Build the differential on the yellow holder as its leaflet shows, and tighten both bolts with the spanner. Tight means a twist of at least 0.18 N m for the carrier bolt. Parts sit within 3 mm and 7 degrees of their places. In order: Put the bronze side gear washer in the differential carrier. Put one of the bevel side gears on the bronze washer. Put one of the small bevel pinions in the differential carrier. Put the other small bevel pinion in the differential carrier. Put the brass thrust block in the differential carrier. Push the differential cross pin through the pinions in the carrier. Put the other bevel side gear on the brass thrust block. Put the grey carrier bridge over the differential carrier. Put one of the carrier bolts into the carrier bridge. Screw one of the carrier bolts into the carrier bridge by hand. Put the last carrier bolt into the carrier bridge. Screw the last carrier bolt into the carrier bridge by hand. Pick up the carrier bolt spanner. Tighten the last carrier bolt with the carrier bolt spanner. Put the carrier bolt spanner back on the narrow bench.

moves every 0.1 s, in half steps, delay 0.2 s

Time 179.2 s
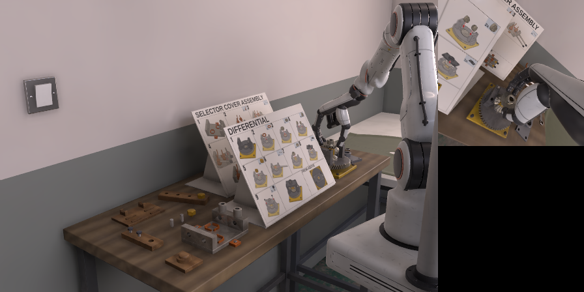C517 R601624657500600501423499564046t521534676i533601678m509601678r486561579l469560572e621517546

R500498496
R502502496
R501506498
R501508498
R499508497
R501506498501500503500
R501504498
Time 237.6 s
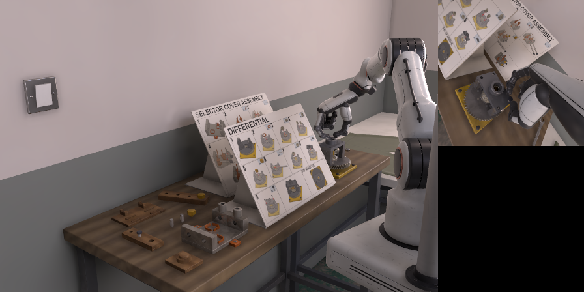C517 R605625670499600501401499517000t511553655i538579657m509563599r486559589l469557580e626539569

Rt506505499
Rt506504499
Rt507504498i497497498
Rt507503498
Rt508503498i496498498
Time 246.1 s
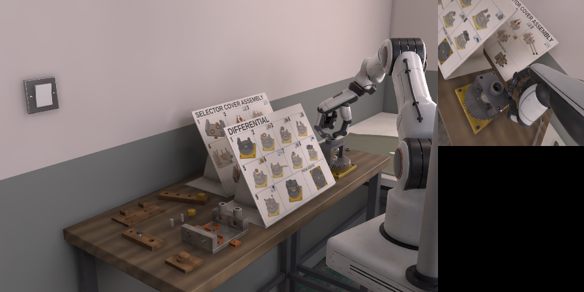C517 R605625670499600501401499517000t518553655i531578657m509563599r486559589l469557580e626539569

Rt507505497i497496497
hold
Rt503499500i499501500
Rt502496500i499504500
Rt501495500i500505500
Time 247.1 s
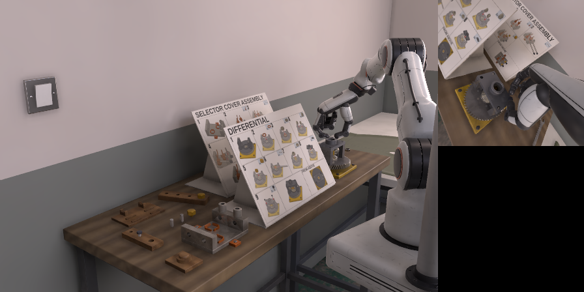C517 R605625670499600501401499517003t517549655i534583657m509563599r486559589l469557580e626539569

Rt502507499i499494499
Rt506507498i496493498
Rt506505499i495495498
Rt506504499i497497499
Rt507503498i497497498
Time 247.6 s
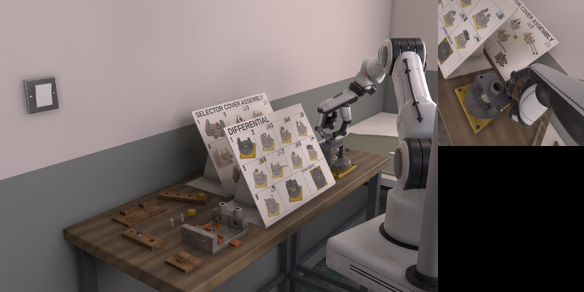C517 R605625670499600501401499517000t513556655i536575656m509563599r486559589l469557580e626539569

Rt507503498i496497498
Rt508503497
Rt508504497i495497497
Rt508504497i496497497
Rt507505498i496496497
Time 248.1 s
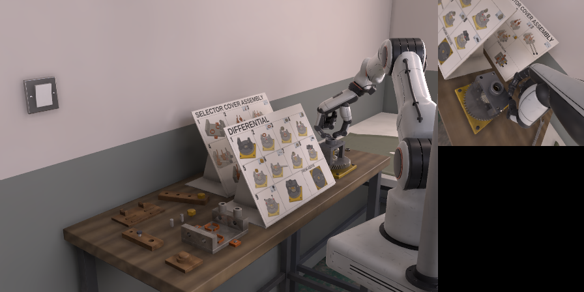C517 R605625670499600501401499517000t520552654i530579657m509563599r486559589l469557580e626539569

Rt506505498
Rt503500500i498500500
Rt502497500i499503500
Rt501495499i499505500
Rt498496500i501504500
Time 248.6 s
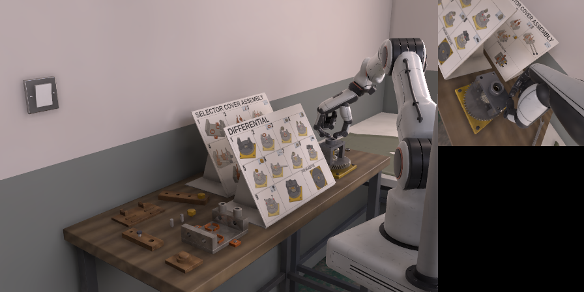C517 R605625670499600500401499517001t525550655i526581657m509563599r486559589l469557580e626539569

Rt493499500i506501500
Rt489503500i511497500
Rt488506500i511495500
Rt493506500i506494500
Rt500506499i500494499
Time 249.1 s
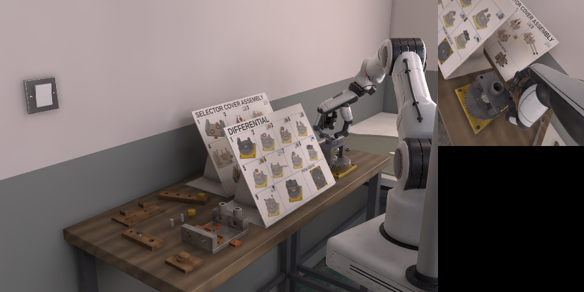C517 R605625670499600501401499517001t514550654i537581657m509563599r486559589l469557580e626539569

Rt505507499i496493498
Rt506507499i495494498
Rt506504499
Ri497497498
Rt507504498i497497498
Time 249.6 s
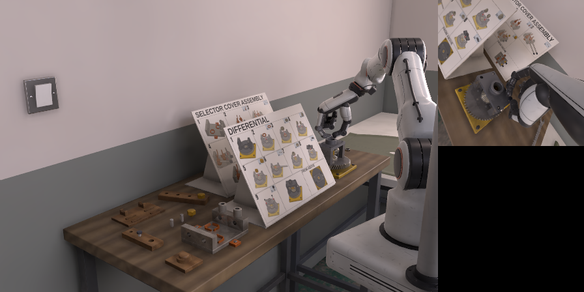C517 R605625670499600501401499517000t514555655i535576657m509563599r486559589l469557580e626539569

Rt507504497i496497497
Rt508504497i496497497
Rt508504497i495497497
Rt508504497i496496497
Ri497495497
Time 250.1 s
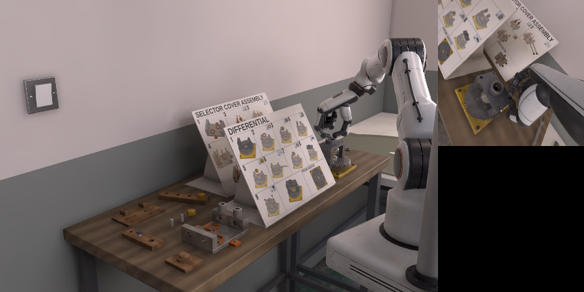C517 R605625670499600501401499517000t520553655i530579657m509563599r486559589l469557580e626539569

Rt505505498
Rt502499500i499502500
Rt502496500i499505500
Rt500496500
Rt496497500i504503500
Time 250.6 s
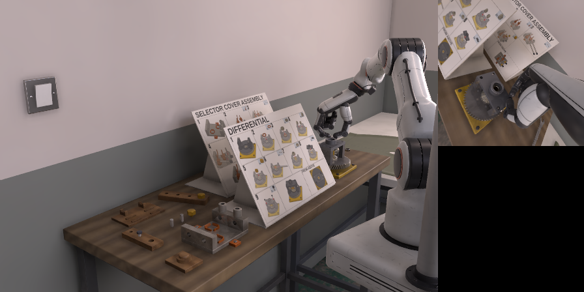C517 R605625670499600500401499517003t526549655i526583657m509563599r486559589l469557580e626539569

Rt490501500i509499500
Rt487505500i511495500
R499498497t490506500i508494500
Rt497506499i503494499
Rt503507498i498494498
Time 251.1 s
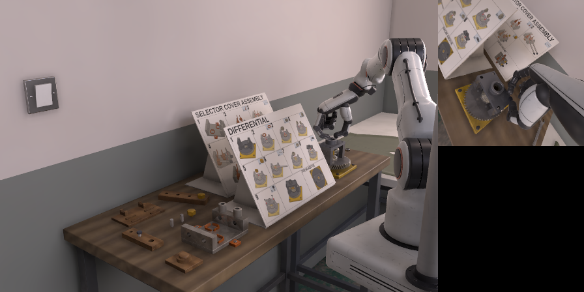C517 R605625670499600501401499517000t512552655i538580657m509563599r486559589l469557580e626539569

Rt506507498i495493498
Rt506505499
Rt506504499i497497499
Rt507504498i497497498
Rt507503498i496497498
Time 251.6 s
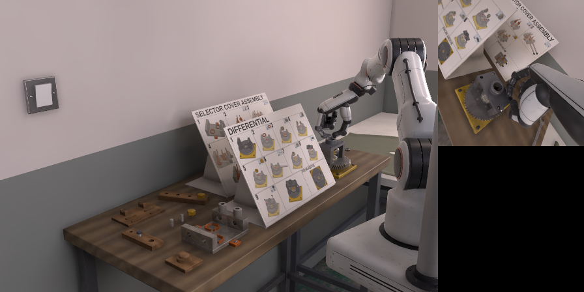C517 R605625670499600501401499517000t513555655i535576657m509563599r486559589l469557580e626539569

Rt508504497i496497497
Rt508504497i495497497
Rt508505497
Rt507505497i496496497
Rt506505497
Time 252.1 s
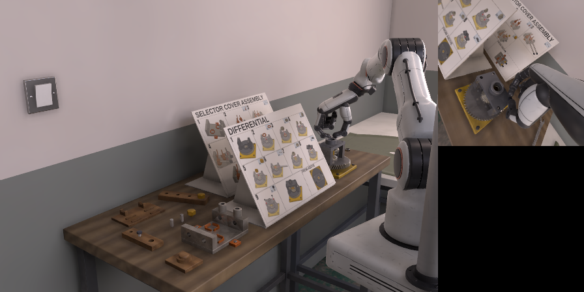C517 R605625670499600501401499517000t521552655i529579657m509563599r486559589l469557580e626539569

Rt503499500i498501500
Rt502497500i499504500
Rt501495500i499505500
Rt498496500i502504500
Rt492500500i507500500
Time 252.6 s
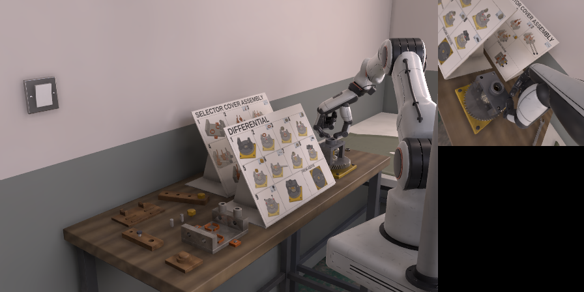C517 R605626670499600500401499517004t525548655i525584657m509563599r486559589l469557580e626539569

Rt488504500i511496500
Rt489506500i511494500
Rt494506499i505494499
Rt501506499i499494499
Rt505507499i495493498
